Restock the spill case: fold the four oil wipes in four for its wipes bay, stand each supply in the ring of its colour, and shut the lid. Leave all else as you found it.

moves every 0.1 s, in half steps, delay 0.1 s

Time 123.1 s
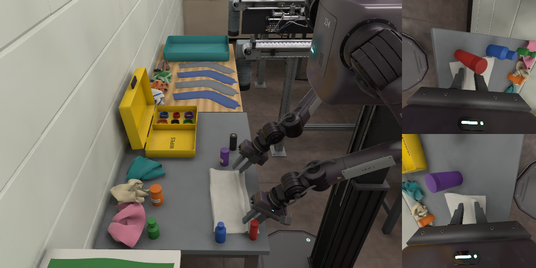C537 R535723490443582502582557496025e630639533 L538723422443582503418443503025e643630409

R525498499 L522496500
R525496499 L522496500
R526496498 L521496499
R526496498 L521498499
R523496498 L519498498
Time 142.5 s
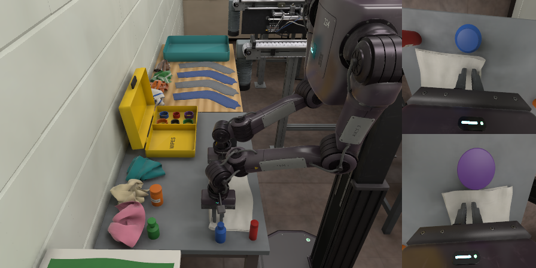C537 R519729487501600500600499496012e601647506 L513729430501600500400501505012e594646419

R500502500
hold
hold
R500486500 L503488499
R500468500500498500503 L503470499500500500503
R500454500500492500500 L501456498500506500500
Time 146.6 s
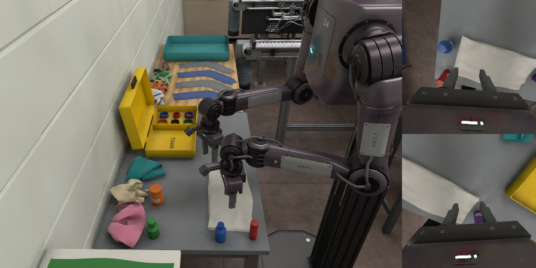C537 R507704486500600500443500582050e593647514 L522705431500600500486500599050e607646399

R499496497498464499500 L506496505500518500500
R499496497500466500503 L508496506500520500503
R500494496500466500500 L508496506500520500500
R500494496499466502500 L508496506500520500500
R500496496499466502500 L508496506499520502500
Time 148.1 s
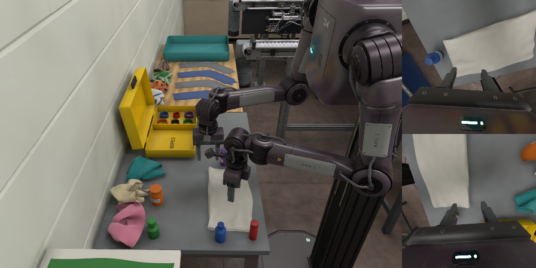C537 R506703482500600500400500495056e586646511 L526703438500600500541500591058e608646398

R497500492500466500500 L500500513500514500503
R495498488500466500500 L501498516500512500500
R496498487500464500500 L502498519500514500500
R494498486500464500500 L501500521500514500500
R493498483500466500500 L498500521500514500500
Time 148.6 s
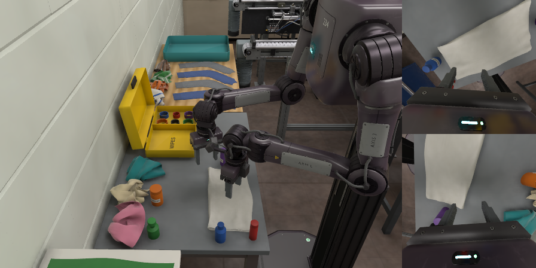C537 R504703479501600500407500462060e582645510 L526703442500600500555500584061e606646399

R491498482499466502500 L497498523500514500500
R491498482499466502500 L499498524500512500500
R495500484500470500500 L500500522500510500500
R495500484500474500500 L497500519502510501500
R496498487500480500500 L497498514502508501500
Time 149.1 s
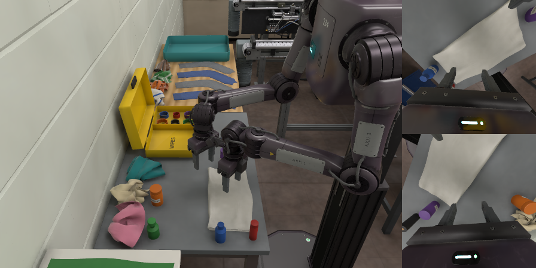C537 R501703474500600500424500435060e576643510 L525703448501600500564500576061e602647401

R497498492500486500500 L499498511500506500500
hold
hold
hold
B500498503
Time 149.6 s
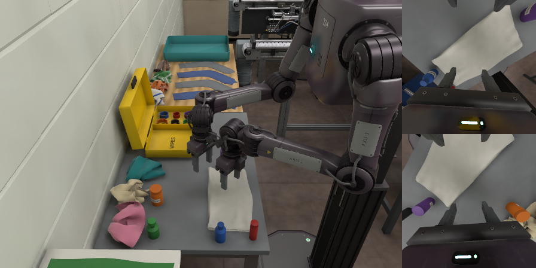C537 R500703472500600500432500427060e573642510 L524703450501600500568500573061e601647402

B499493511
L504500502 B499485523
B498477535
B498470546
L502498505 B498465555
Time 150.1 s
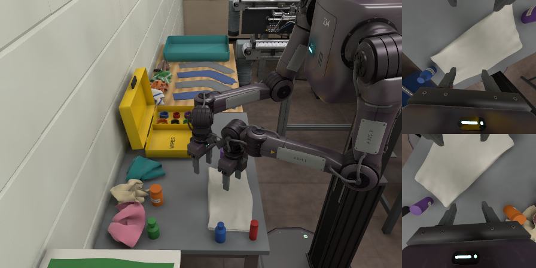C537 R500703470500600500437500422060e571642513 L526703450500600500563499578061e606647407

B498460563
B498456569
B498453573
B498452575
B498452575
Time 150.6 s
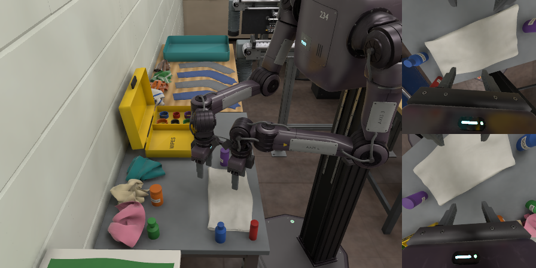C537 R502703465500600500458500409060e559642523 L532703451500600500542500591061e620647429

B498454573
B498456569
B498460562
B498466554
B498472546
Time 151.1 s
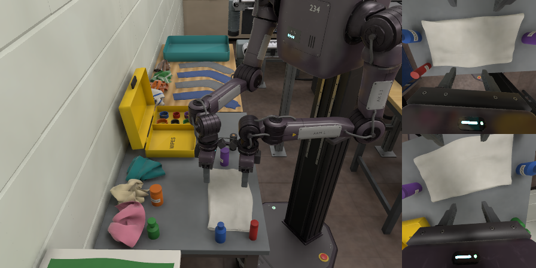C537 R505703460500600500484500401060e545642531 L538703455500600500516500599061e628647456

B498478535
B499485523
B499493511
hold
hold
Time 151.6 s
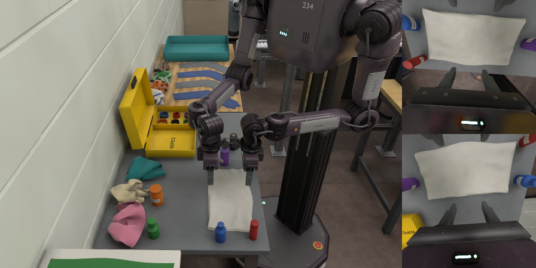C537 R507703457500600500496500400060e538642533 L540703456500600500504500600061e630647468

hold
hold
hold
R502508505 L495508504
R505518507 L492518507
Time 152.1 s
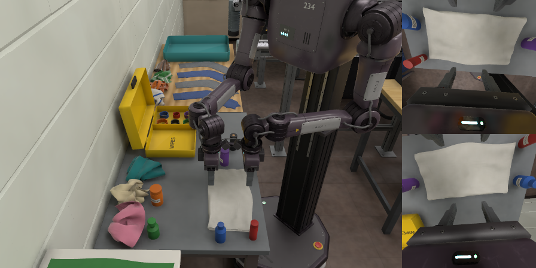C537 R508703457500600500496500400060e539642533 L540703456500600500504500600061e630647468

R507528508 L489528508
R507536508 L489536508
R506540505 L490538506
R507540504 L493538505
R505534503 L496536503
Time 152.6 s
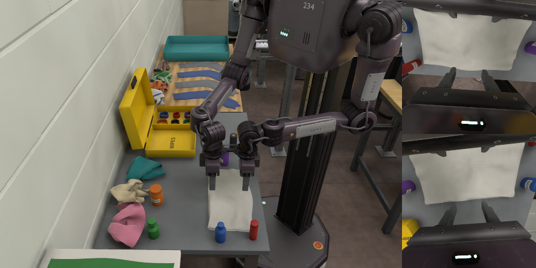C537 R509710458500600500496500400060e534642537 L538710457501600500504500600061e627647467

R504530502 L499530502
R504522500 L500522500
R504514500 L500516500
R504506502
hold
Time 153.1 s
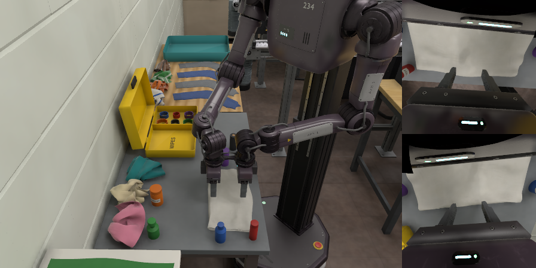C537 R510719459500600500496500400060e531641537 L536719457500600500504500600061e625647466

hold
hold
R502506501 L502506501
R502512501 L503514499
R503518499 L503518499
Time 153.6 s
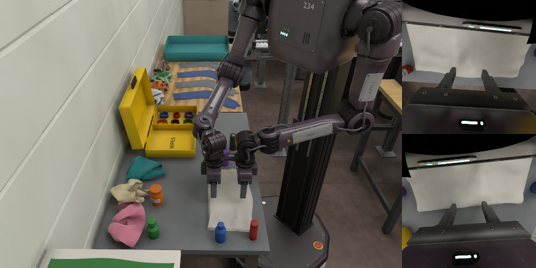C537 R510721459500600500495500400060e530641538 L536721458500600500504500600061e625647466

R503522499 L504522500499500502500
R502522501498498499500 L504522502
R504518502 L504520500
R504514502 L502514501
R503508499 L502510501
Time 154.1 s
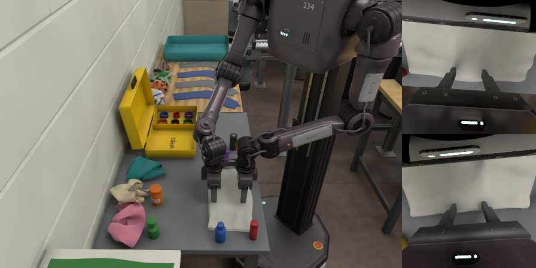C537 R510727458501600500496500400060e529640537 L537727457500600500504500600061e624647465

hold
R502500501
hold
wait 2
R501500503 L502502501
R502502501 L502506501
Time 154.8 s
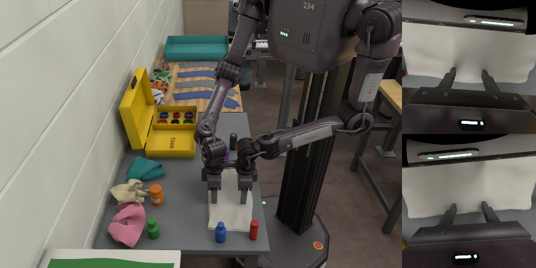C537 R510728458501600500496500400060e528640536 L537728457500600500504500600061e624647465

R502504501 L501506503
R500502500499500502494 L501506503500500500493
R502502501
R502504501500500500492
L502504501500500500490
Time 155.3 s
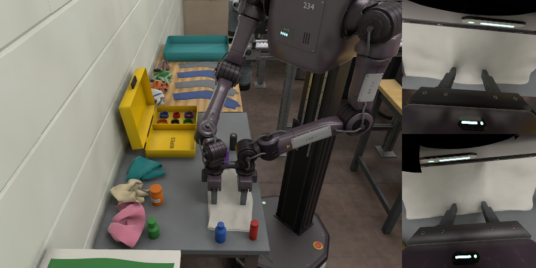C537 R510729458500600499496499400052e528640536 L537729457500600500504500600061e624647465

L502506501500500500495
R501502503 L503508499
R501502503500500500495 L502508501500500500495
R501504503
L503506499
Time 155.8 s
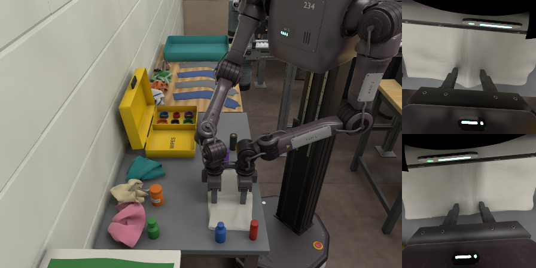C537 R510729458500600500496500400047e528639536 L537729457500600500504500600052e623647465

hold
hold
hold
R502504501500500500493 L502508501500500500493
hold
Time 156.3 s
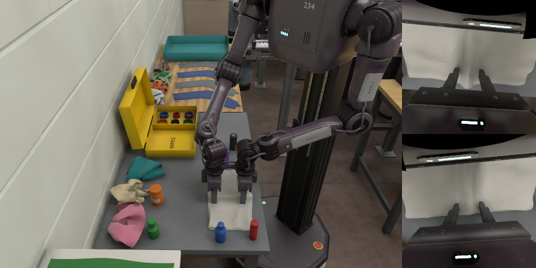C537 R510729458500600500496500400047e528639535 L537729457500600500504500600042e623647465

L504506502
R501504503500500500504
hold
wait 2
R501506503
R501506503500500500493 L504508500500500500494
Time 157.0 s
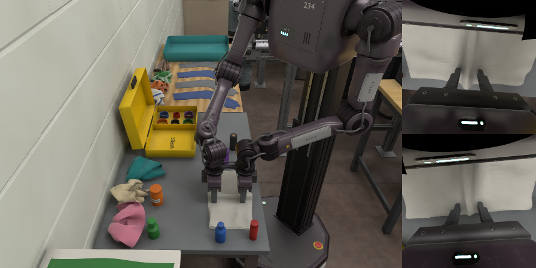C537 R510729458500600500496500400041e528639535 L537729457500600500504500600041e623647465

R501504503
hold
hold
R501506503500500500494 L504506502498500499493
hold
R501506503500500500493 L503508499500500500494
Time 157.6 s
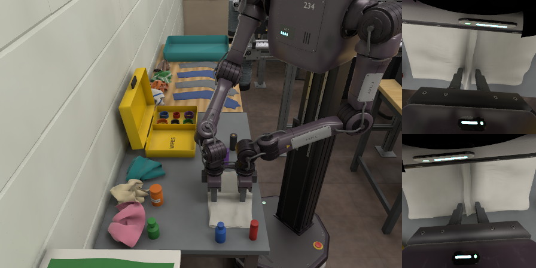C537 R510729458500600500497500400029e528639535 L537729457500600500504500600029e623647465

R501504503
R503504504500502500494 L504506500500500500493
hold
R501506503500500500492 L504508500500500500493
hold
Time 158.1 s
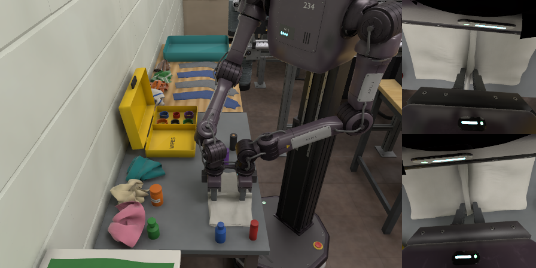C537 R510729458500600500496500400018e528639535 L537729457499600500504500600017e623647465

R501504503500500500495 L504506500501500498495
hold
R501504503500500500495
R501504503500500500495 L504508502
R501504503500500500495
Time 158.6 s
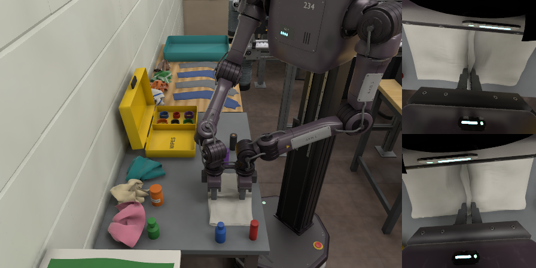C537 R510729458500600500496500400010e528639535 L537729457500600500504500600007e623647465

hold
L504506502
hold
hold
L504508502
hold
hold
L504506502
hold
hold
L504508502
hold
hold
R501506503 L504506502
hold
R501504503
L504508502
hold
hold
hold
L504506502
hold
hold
L504508502
hold
hold
L504506502
hold
hold
L504508502
hold
hold
hold
L504506502
hold
hold
L504508502
hold
hold
L504506502
hold
hold
L504508502
hold
hold
hold
L504506502
hold
hold
L504508502
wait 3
R503496504 L504498502
R503486504 L504488502
R501472503 L504474502498500499495
R501462503 L504464502
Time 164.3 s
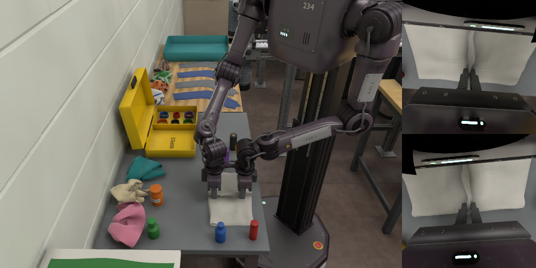C537 R510727458500600500496500400010e528640536 L537727457500600500504500600005e624648465

R503460504502502501500 L501462503
R503462504 L499462502
R499462502500500500500 L497462501
R496462500 L497462501
R497466501 L496466503
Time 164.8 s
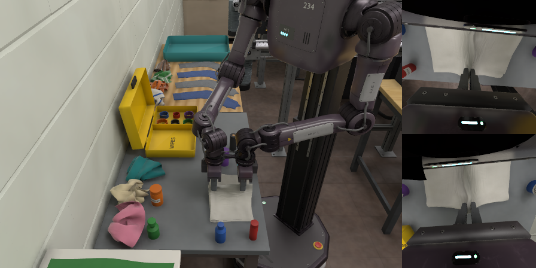C537 R510718459500600500496500400010e531641538 L537718457500600499504501600004e625647466

R499472502 L496472503
R499478502 L497478501
R499484502 L499484502
L500490500
hold
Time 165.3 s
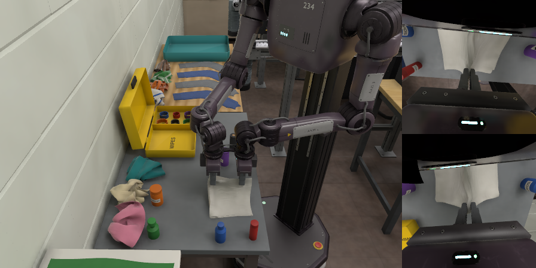C537 R509710459500600500496500400010e534642537 L535711457500600499504501600004e625647466

hold
hold
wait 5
Le493500510
hold
R501498503
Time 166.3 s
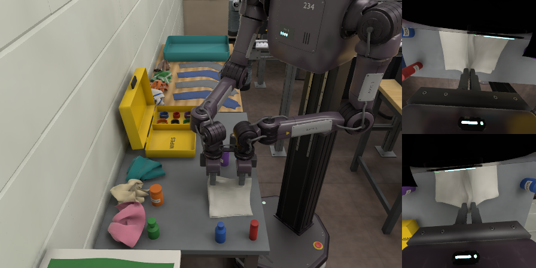C537 R509711459500600500496500400010e534642537 L535711457500600500504500600004e625647467

R498488504499502502500 L499490502497502501500
R496476503497506501500 L496478500497506501500
R495464502496510500500 L492466498496510500500
R491456504496512500500 L490456497496512500500e482500473
R487456507493512501500 L487454495495512502500
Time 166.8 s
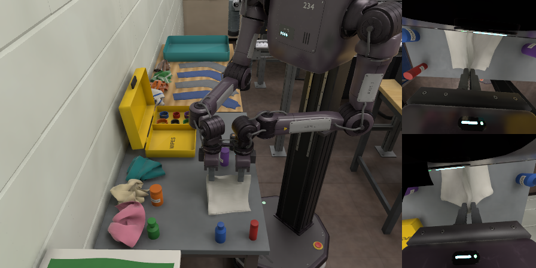C537 R508704459499600497490497401010e537643537 L534705457500600497510503599004e624647465

R489458508493512501500 L487456495493514501500
R489462508495514502500 L485462494493514501500
R489466508495516502500 L485466494495514502500
R488470510495516502500 L485470494495516502500
R488472510494518504500 L484472496494518504500
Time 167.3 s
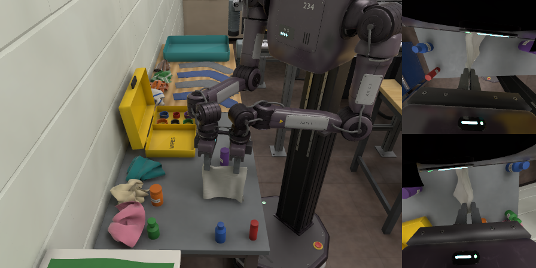C537 R505695461498600492478491403010e546644535 L530695455498600492521508597004e620647457

R489476512494520504500 L484474496492520503500
R491478513494520504500 L484476496492520503500
R491478513494520504500 L484480496494520504500
R489480512494518504500 L482480495494520504500
R489480512494518504500 L482480495494520504500
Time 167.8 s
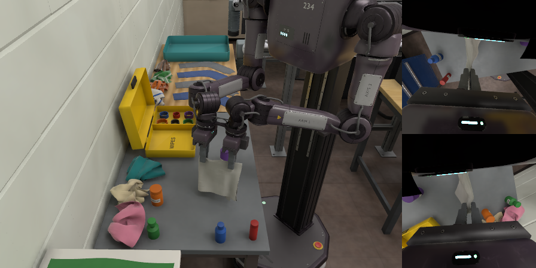C537 R501688464492599486459484410009e550645538 L524688454493599486540516590004e617646453

R489480512492520503500 L480480494494520504500
R487480512492520503500 L480480494493520505500
R488482510494520504500 L479480496493520505500
R487480509494520504500 L476480494494520504500
R483478507493520505500 L474478494494520504500
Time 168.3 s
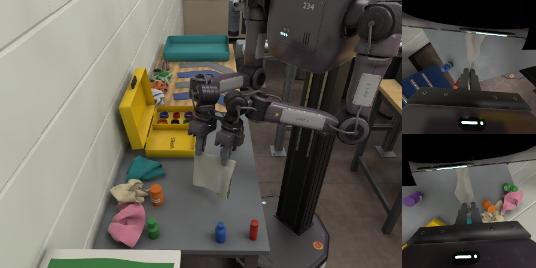C537 R497683467486597481444477421009e552646542 L518683452486597482556523580004e615645451

R481478506495520506500 L472478493493520505500
R481478506495520504500 L470478493495520506500
R481478506495518504500 L467478494495520504500
R479478505495520506500 L465478493495520504500
R479480505495518504500 L468480493495518506500
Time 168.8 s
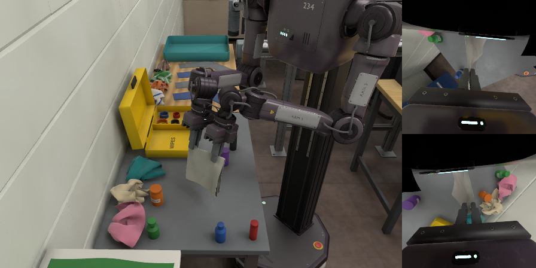C537 R492677468478595480431470434009e549647545 L509677450478596480569530566004e610644450

R479482505495516504500 L471482494495516506500
R486486502496512503500 L478486495498512504500
R492490503498508504500 L486490497499508502500
R496494503 L494494499
L498496499499502502500
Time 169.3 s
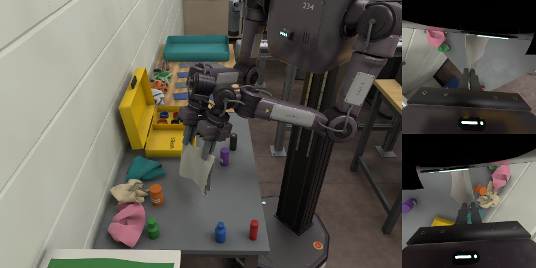C537 R487673469472594480425466444009e546646547 L502674448473594480575534557004e605644451

hold
hold
hold
hold
R504498500500502500500
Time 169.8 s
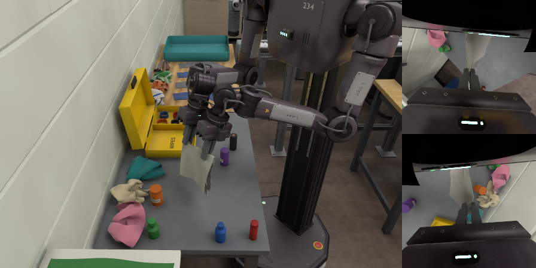C537 R487673469472594480425466444009e545646548 L502674448472594480575534556004e605644451

hold
R502500501500500500500
R502500501
hold
hold
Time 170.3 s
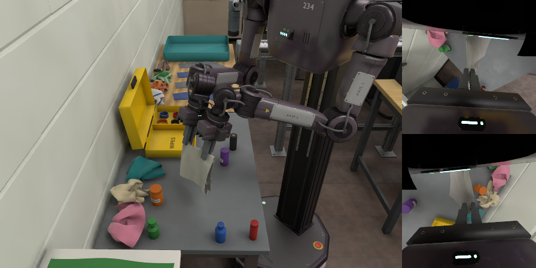C537 R487673469472594480424466444009e545646548 L502674448472594480575534556004e605644451

hold
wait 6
B500500499
B500500492
B500500480
B500500468
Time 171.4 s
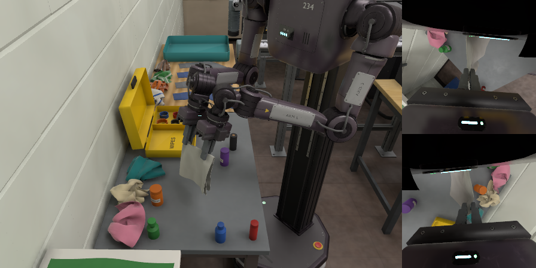C537 R487673470472594480424466445009e546646548 L502674449472594481576534556004e605644451

R501498503 B501499457
B501499447
B501499439
B501499432
B501499428
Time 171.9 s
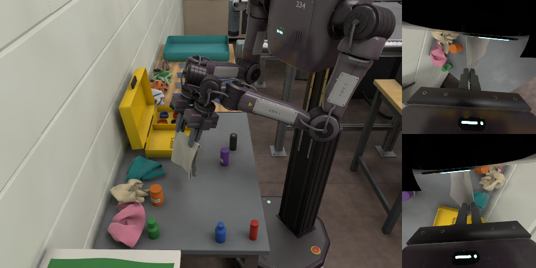C537 R479673488470594485416466457009e551646558 L491674465469594485583534544004e592644452

B500499425
B501499425
B501499427
B501499431
B500499437
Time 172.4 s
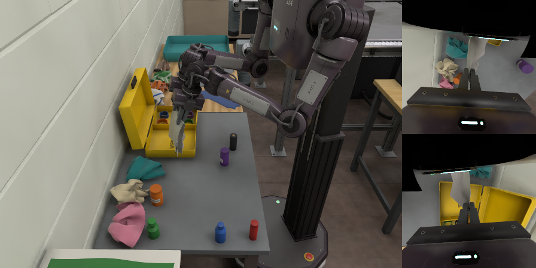C537 R474673528466594494407466484004e562646571 L479674503466594495593534516004e572644459

B501499444
B501499453
B500499464
B500500476
B500500488
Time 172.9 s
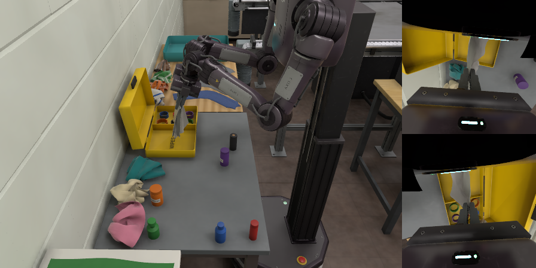C537 R477673552466594501406466502004e573646579 L477674527466594501594534498004e559644466

hold
hold
hold
hold
hold
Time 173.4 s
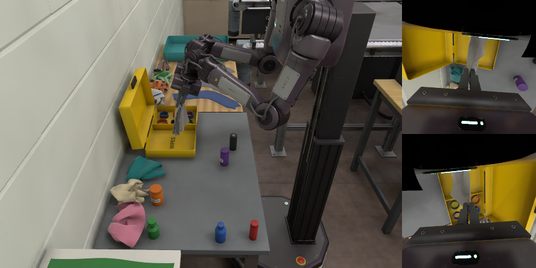C537 R478673556466594502406466505004e574646580 L477674531466594503594534495004e558644467

R494502495501500503500 L494502495501500503500
R483508489500498504500 L485508490499500506500
R472514488500498509500 L476514485498498508500
R468516488499498511500 L467516485500498509500
R467518494500498509500 L467520490500500509500
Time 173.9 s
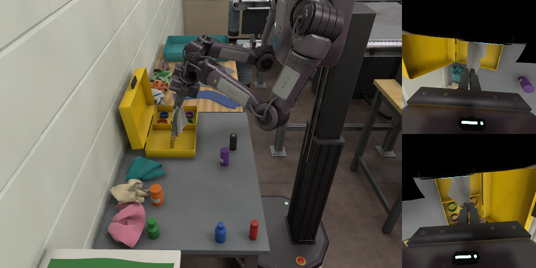C537 R474675554462593502407462504004e570645587 L473675529462593502593538496004e557643466

R467520499499500506500 L470520498501500507500
R468522501499500506500 L469520500501500507500
R469522500 L469520500
R469522500500500504500 L469522500500500504500
R469524500499500506500 L469522500501500507500
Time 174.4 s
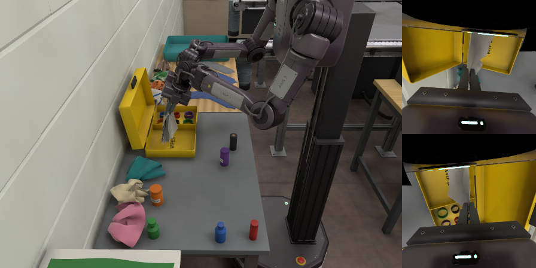C537 R466681554457590502410457504004e561641599 L465681528457590502590543496004e554642466

R472522502499500506500 L473522500
R477518502500500504500 L478520500500500504500
R484514501 L482514500
R489508499501500503500 L489510499501500503500
R496502498
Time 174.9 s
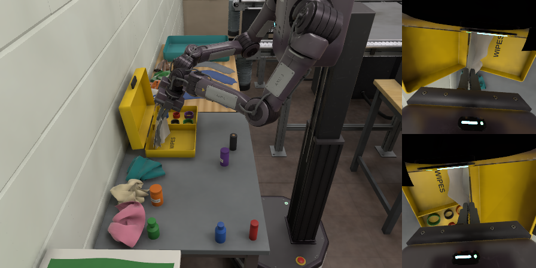C537 R457688555454589502411454504004e555637603 L456688529454589502588546496004e550640468

L501498498
R503498499
hold
hold
hold
